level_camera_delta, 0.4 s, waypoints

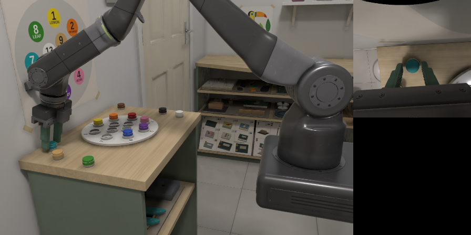R -370 357 808, -23 97 7, 30 0 95, 39. Base. Camera 383, -1 34 94, 100 3 0

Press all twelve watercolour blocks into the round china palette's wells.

R500503500501500500461 B500500500
